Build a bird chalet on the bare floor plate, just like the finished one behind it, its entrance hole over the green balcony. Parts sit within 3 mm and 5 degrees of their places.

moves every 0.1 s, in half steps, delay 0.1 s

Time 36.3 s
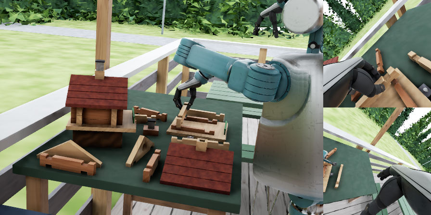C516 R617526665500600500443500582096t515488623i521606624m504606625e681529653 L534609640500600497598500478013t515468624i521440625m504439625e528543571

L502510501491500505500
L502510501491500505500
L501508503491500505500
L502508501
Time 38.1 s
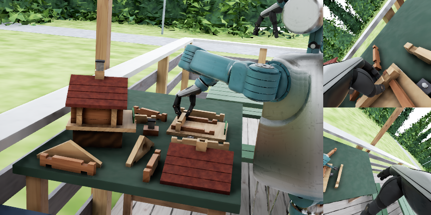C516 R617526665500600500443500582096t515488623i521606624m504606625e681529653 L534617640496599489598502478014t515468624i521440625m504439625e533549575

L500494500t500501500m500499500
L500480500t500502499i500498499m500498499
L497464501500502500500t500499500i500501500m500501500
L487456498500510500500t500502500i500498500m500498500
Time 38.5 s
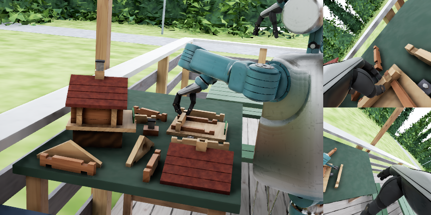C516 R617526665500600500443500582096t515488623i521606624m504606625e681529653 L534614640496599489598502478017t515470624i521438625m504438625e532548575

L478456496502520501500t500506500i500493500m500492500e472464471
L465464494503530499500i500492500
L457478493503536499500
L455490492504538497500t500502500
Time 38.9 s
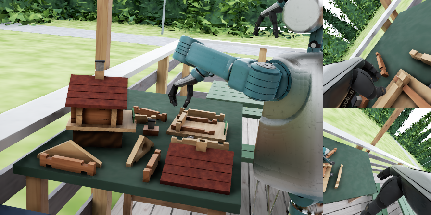C516 R617526665499600500443500582096t515488623i521606624m504606625e682529653 L528606639494599491592502461029t515475624i521431625m504431625e527541569

L454494494504538497500
L455494492504538497500
L453496491502538496500
L452498493502538496500e466498451
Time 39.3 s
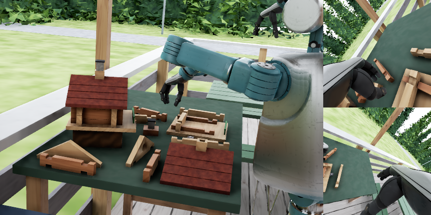C516 R617526665499600500443500582096t515488623i521606624m504606625e682529653 L518604638494600495577501436031t515476624i521430625m504430625e516540558

L454500494502538496500
L455500492504538497500
L453502491502536496500
L453504491501536498500
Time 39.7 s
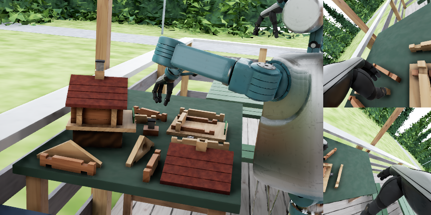C516 R617526665499600500443500582096t515488623i521606624m504606625e682529653 L508604636496600498556501417031t515476624i521430625m504430625e509541547

L454504494502538496500
L452506493502538496500
L452510493502538496500
L457514493499536497500
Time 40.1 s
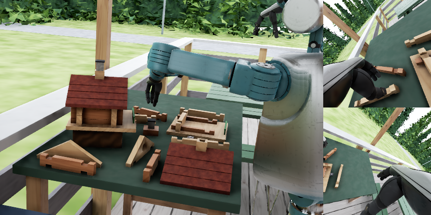C516 R617526665499600500443500582096t515488623i521606624m504606625e682529653 L498606635498600500531500405031t515476624i521430625m504430625e506545540

L463518494499532497500
L470522497501524498500
L479528497500518500500
L490526498500510500500
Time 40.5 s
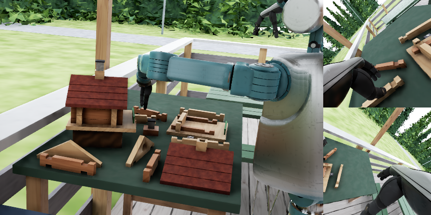C516 R617526665500600500443500582096t515488623i521606624m504606625e682529653 L490610634500600500510500400031t515476624i521430625m504430625e505551540

L497520501
hold
L500504500
hold
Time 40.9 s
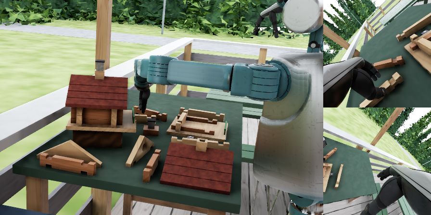C516 R617526665500600500443500582096t515488623i521606624m504606625e682529653 L490613634500600500507500400031t515476624i521430625m504430625e505554540

hold
L501512498e501498503
L500524500
L500530500
L498534499t500497500i500502500m500502500
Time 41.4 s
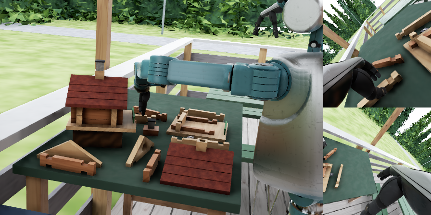C516 R617526665500600500443500582096t515488623i521606624m504606625e682529653 L490617634500600500507500400031t515476624i521430625m504430625e505554541

L497524501t500495500i500504500m500504500
L500516500i500504500m500504500
Lt500496500i500504500m500504500
Lt500496500i500504500m500504500
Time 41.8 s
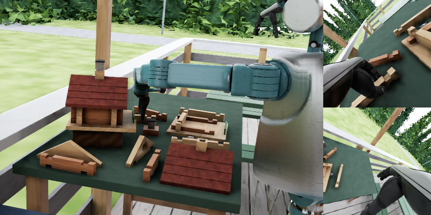C516 R617526665500600500443500582096t515488623i521606624m504606625e682529653 L490622633500600500507500400023t515472624i521434625m504433625e506557541

Lt500496500i500504500m500504500
Lt500496500i500505500m500504500
L500500500t500496500i500505500m500504500
Lt500500499i500501500m501500500
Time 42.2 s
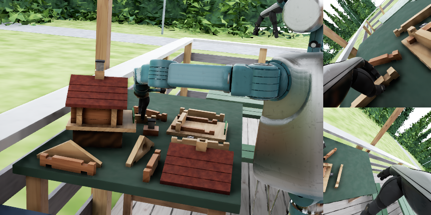C516 R617526665500600500443500582096t515488623i521606624m504606625e682529653 L490622634500600500507500400016t515469625i521438626m504438625e506557541

Lt501495499i500502499m500500499
Lt501490497i500505498m500502499
Lt501487497i500507498m500503499
Lt501489497i500507498
L500498500t501489497i499508498m500504499
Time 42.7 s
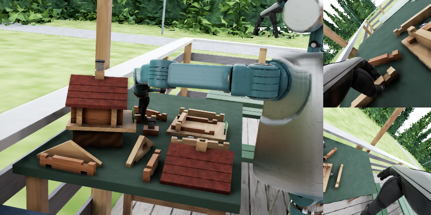C516 R617526665500600500443500582096t515488623i521606624m504606625e682529653 L490622633500600500507500400014t515467624i521439625m504438625e506558541

L500484500
L500466500
L503442499i500508497
L506420501500498500500
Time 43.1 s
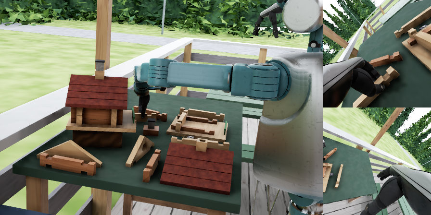C516 R617526665500600500443500582096t515488623i521606624m504606625e682529653 L490618633500600500507500400013t515467624i521439626m504438625e505556541

L511406501500494500500e497446492
L518400500500490500500e499440488
L529398500500486500500e502442492
L539402501498480499500e507440494
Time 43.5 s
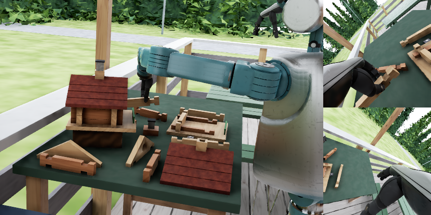C516 R617526665500600500443500582096t515488623i521606624m504606625e682529653 L492599634500600500511500401013t515467624i521439625m504438625e505545538

L551410500498474499500
L563422499498470499500
L569440500500466500500
L571458500500464500500
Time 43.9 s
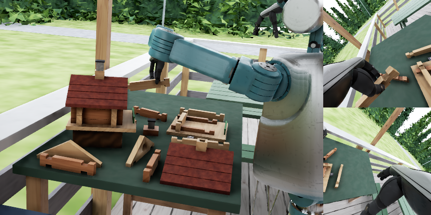C516 R617526665500600500443500582096t515488623i521606624m504606625e682529653 L503579633500600500529500404013t515467624i521439625m504438625e507533538

L571474500498462499500
L572486501498464499500e530458530
L572496501500464500500e534462536
L572504501501464498500
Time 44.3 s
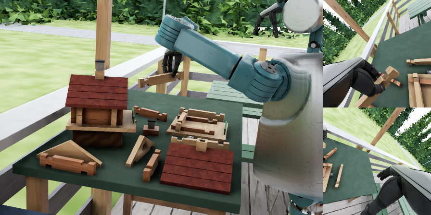C516 R617526665500600500443500582096t515488623i521606624m504606625e682529653 L518573633500600499554499416013t515467624i521439625m504438625e512524542

L571514500499464497500
L571520500498462499500
L572526501500462500500
L572534501500464500500
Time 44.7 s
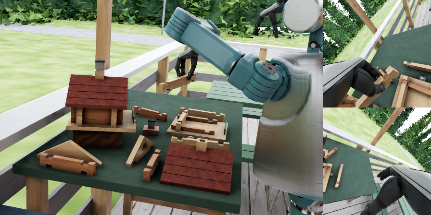C516 R617526665500600500443500582096t515488623i521606624m504606625e682529653 L534575634501600499575499434013t515467624i521439625m504438625e520519551

L572544501499464497500
L571554500499464497500e557510562
L569566500498466499500
L566574500500468500500
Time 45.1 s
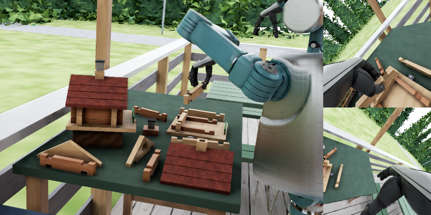C516 R617526665500600500443500582096t515488623i521606624m504606625e682529653 L549585634502600500590498457013t515467624i521439625m504438625e530520564

L551578500500474500500
L536574499500482500500
L520562500500490500500
L509550500e511524514
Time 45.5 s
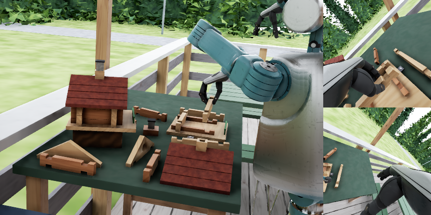C516 R617526665500600500443500582096t515488623i521606624m504606625e682529653 L561601634502600500597498476013t515467624i521439625m504438625e540529575

L503534499501498498500
L500520500
L500510500i499507498m500505498
hold
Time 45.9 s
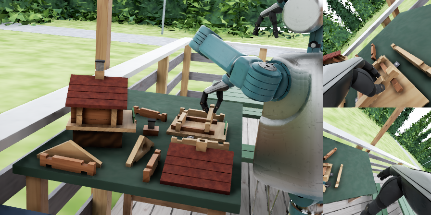C516 R617526665500600500443500582096t515488623i521606624m504606625e682529653 L562609634502600500598498478013t515467624i521439625m504438625e541533577

hold
hold
L499500502492500503500
L501502503486500507500e518514513
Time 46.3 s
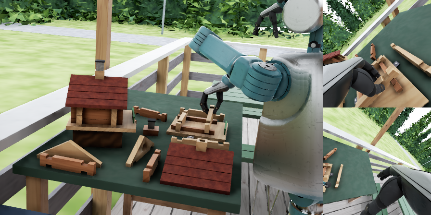C516 R617526665500600500443500582096t515488623i521606624m504606625e682529653 L562610634502600500598498478013t515467624i521439625m504438625e541534577

L503504504485498508500
L503506504485498508500e520524514
L501504503488500506500
L502502501494500504500e505516504
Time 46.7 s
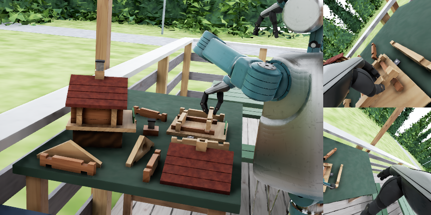C516 R617526665500600500443500582096t515488623i521606624m504606625e682529653 L562611634497599488598501479013t515467624i521439625m504439625e545537581

Le499512502
hold
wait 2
L498502499
L498504499500502500500
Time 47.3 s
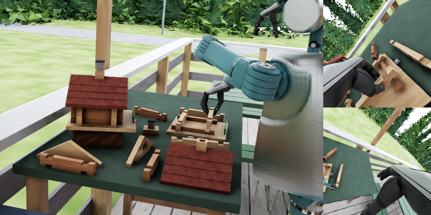C516 R617526665500600500443500582096t515488623i521606624m504606625e682529653 L562611634495599487598502479013t515467624i521439625m504439625e546540581

L500506500500504500500e492514498
L500508500e491522500
L500510500497502501500e496520500
L500510500e497518501
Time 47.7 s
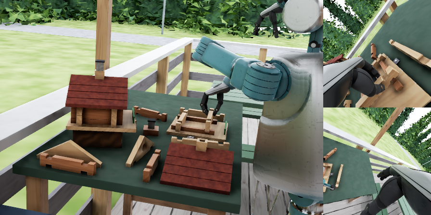C516 R617526665500600500443500582096t515488623i521606624m504606625e682529653 L562612634495599487597502477013t515467624i521439625m504439625e545542581

L500508500500500500500e496518500
L500510500e496520500
L500510500e497520501
L500512500e496516498
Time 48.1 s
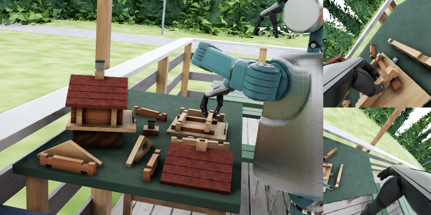C516 R617526665500600500443500582096t515488623i521606624m504606625e682529653 L562614634495599486597502477013t515467624i521439625m504439625e544546581

L500510500e496516498
L500510500e496520498
L500512500e498520499
L500512500e498520499
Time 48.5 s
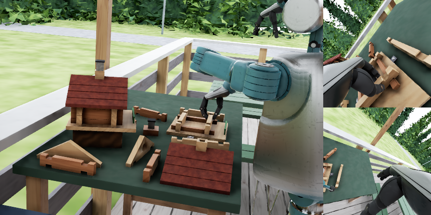C516 R617526665500600500443500582096t515488623i521606624m504606625e682529653 L562617634495599486597502477013t515467624i521439625m504439625e543551581

L500508500e498514499
L500504500t500489497
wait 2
L500502500t500495499i500504499m500502499
L500500500t501500500i500499500m500500501e496510498
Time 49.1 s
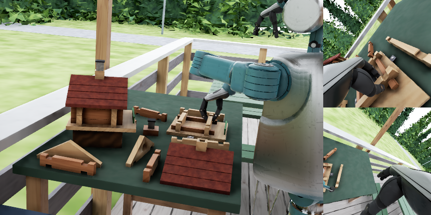C516 R617526665500600500443500582096t515488623i521606624m504606625e682529653 L562618634495599486597502477013t515467624i521439625m504439625e543553581

L500498500t500501500m500499500e496516498
L500496500t500501500i500498500m500498500e496512498
L502482501t500502500i500498500m500497500
L500464500t500499500i500501500m500500499
